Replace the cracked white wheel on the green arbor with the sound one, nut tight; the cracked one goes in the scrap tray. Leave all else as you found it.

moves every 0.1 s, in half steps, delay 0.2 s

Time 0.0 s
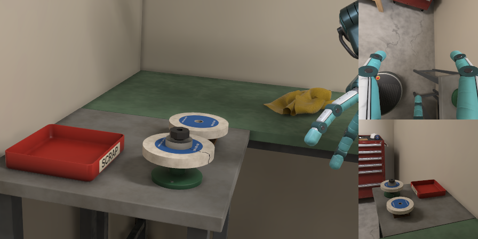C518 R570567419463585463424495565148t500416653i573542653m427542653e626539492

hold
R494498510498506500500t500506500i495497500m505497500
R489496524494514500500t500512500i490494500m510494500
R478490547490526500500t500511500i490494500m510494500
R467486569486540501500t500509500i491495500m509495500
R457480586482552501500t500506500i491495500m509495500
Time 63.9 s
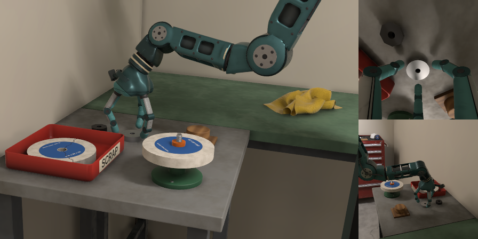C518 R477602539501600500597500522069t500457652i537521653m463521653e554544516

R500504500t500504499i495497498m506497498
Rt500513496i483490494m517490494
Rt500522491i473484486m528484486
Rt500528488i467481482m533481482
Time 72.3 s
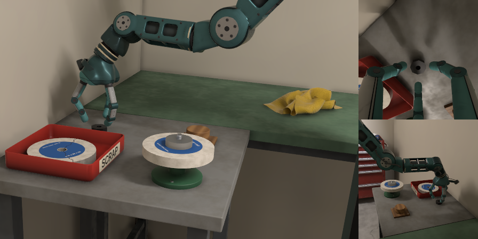C518 R455597545500600500598500520056t500463652i531518653m469518653e533532523

R499530502
R499528502t500502500i497499500m503498500
R500520500t500508500i493496500m508496500
R500510500t500512500i490494500m511494500
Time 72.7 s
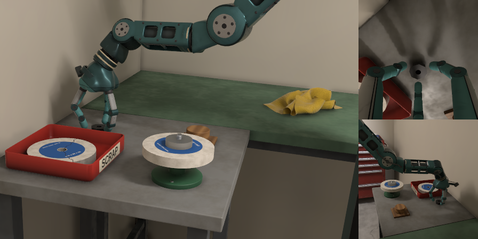C518 R455602545500600500597500524056t500463652i531518653m469518653e531530524

R501504498t500512500i490494500m506496500
Rt500505500i495497500m505497500
Rt500504498i494496497m507496497
Rt500514494i481489490m520488490
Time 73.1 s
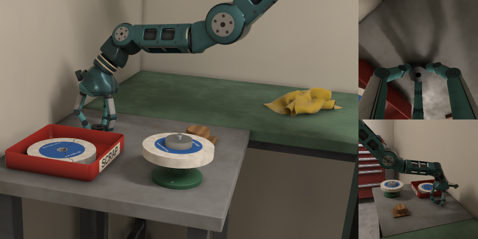C518 R454604545500600500597500524037t500474653i524514653m477513653e531530525

R500498500t500522489i472484483m529483482
R499486502t500523489
R501470498500498500500i472484483
R511454489500490500500t500524489m528483482
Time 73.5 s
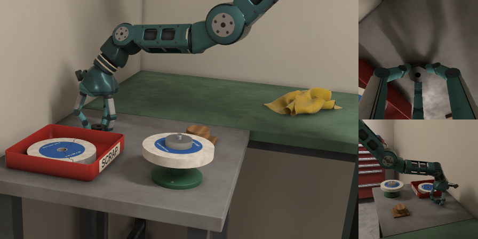C518 R454603545500600500597500524033t500474652i522513652m479512652e531530524

R520444475500482500500t500524488i472484482
R535446458498478499500
R544454444498474499500
R551462438500472500500i472483482m529483481
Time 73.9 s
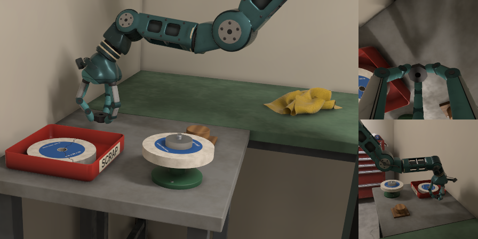C518 R458592540500600500594500534033t500474652i522512652m479512652e537535521

R554468435500470500500
R555476433499466497500
R555478433499466497500
R555480433499464497500t500525487i471483481m530482480
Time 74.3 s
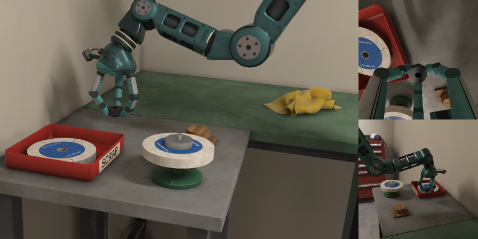C518 R468586528499600500586501552033t500474652i522512652m479512652e544540517

R555484433500464500500
R556484431500464500500
R556484431499464497500
R556486431499464497500
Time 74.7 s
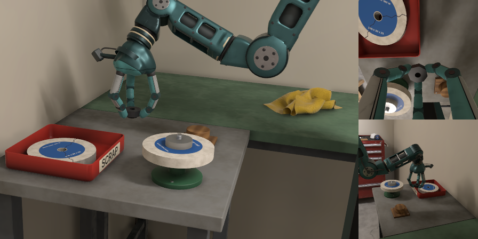C518 R480582514499600501569500572033t500475652i522512652m479512652e552544511

R555488433499464497500
R555488433498464499500
R554488435498466499500
R551490438498468499500
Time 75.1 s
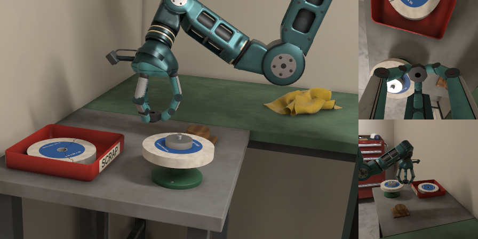C518 R492578499500600501548500588033t500475652i522512652m479512652e560547507

R546492445501468498500
R536496456501470498500
R528502466498472499500i471482481m530481480
R517504478498476499500i471482481m530481480
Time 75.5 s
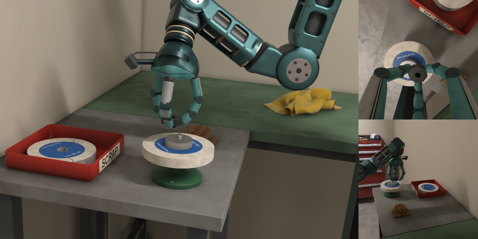C518 R503576487500600501525499597033t500475652i522512652m479512652e566548504

R509506488498480499500t500526487i471482481m530481480
R504504495500488500500i471482481m530481480
Rt500525487i471482481m530481480
Ri471482481m530481480
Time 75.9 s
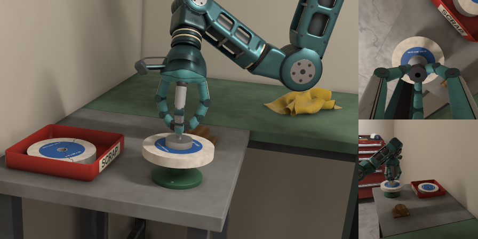C518 R506578482500600500509500600033t500475652i522512652m479512652e567549503

Ri471482481m529481480
Ri471482481m529481480
R499504502i471482481m529481480
R499508502t500526487i471482481m530481480
R499510502i471481481m530481480
R500508500i471481481m530481480
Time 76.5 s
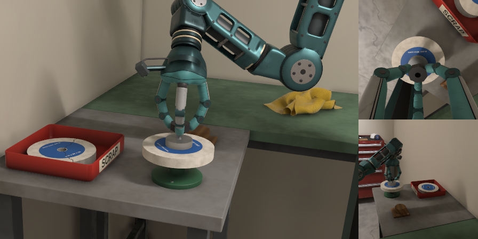C518 R506578482500600500508500600033t500475652i522512652m479512652e567549503

R502506501i471481481m529481480
R502506501500504500500t500525487i471482481m529481480
R500504500500520500500i471482482m529481481
R502502501501540498500i471481481m529481480
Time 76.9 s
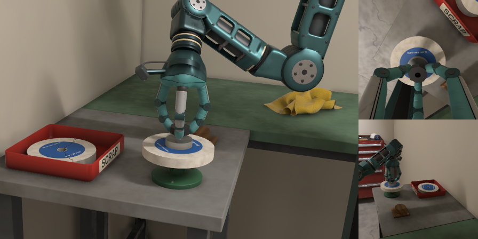C518 R506580482499600500509500600033t500475652i522512652m479512652e568549503

R502502501500564500500t500526487i471481481m530481480
R502502501500580500500i470481480m530480479
R502502501500578500500t500526486i470481480m530480479
R499502502500564500500i470481480m530480479
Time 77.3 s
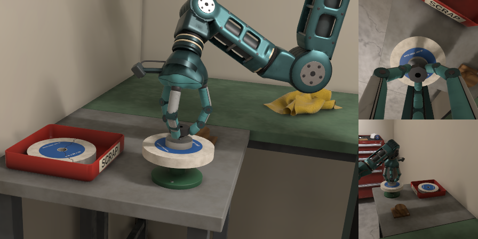C518 R506580482500600500542500591033t500475652i522512652m479512652e572549503

R499502502500538500500i470481480m530480479
Rt500527486i470480480m530480479
Ri470480480m530480479
Ri470480480m530480479
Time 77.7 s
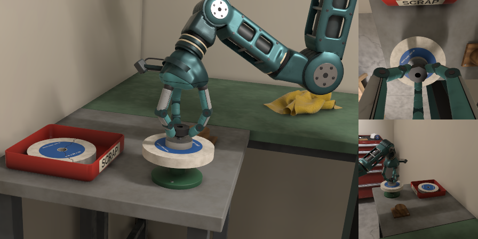C518 R506580482500600499572500569033t500475651i521512652m479512652e578550503

Rt500521490i477484486m524484485
R501500503t500507497i491494496m509494496
R502498505t500499500i501500500m499500500
R505498508t500499500
R509496510t500499500i502501500m499501500
R512496513t500500499i502501500m498501500
R512498515t500498499i506503500m493504500
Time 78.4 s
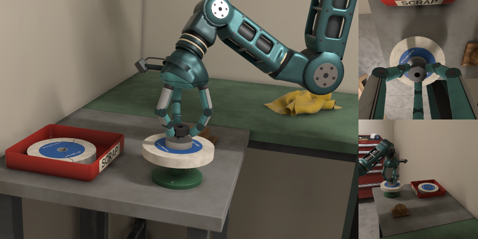C518 R506580483500600500572500569037t500471652i522513652m478513652e579550503

R503500527t500495498i509505500m490506500
R496500539t500496498
R500500547i506503501
R510500542t500503499
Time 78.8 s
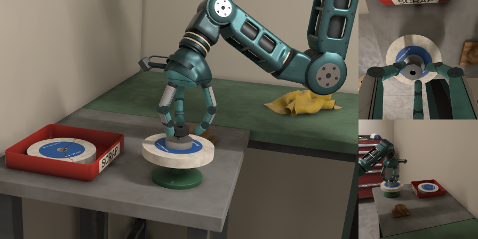C518 R508579486500600500572500569052t500460653i527516652m473516652e580550503

R526500533m499501500
R538500518t500506500
R546500502t500507500
R551500483t500507500
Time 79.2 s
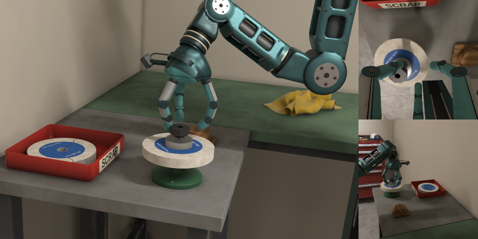C518 R509579494500600500573501569063t500455652i533519653m468519652e582550503

R544502463
R524502451500498500500
R502502449t500495501
R483502455t500493502
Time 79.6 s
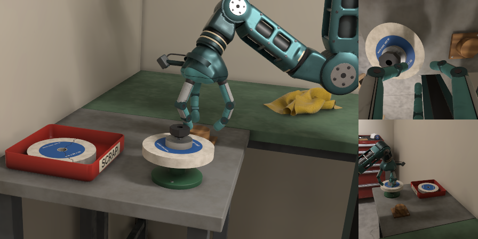C518 R518579493500600500573500568056t500467651i533519653m467519652e590550503

R466500470t500492502
R457500484t500491502
R456500503t500492501
R456500520
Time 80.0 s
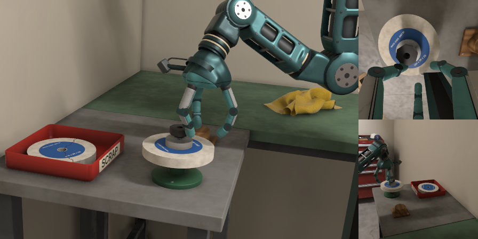C518 R516580484500600500572500569057t500465652i533519653m467519652e588550504

R464500534
R476500540t500502500
R495500541t500504499
R510498536t500504499
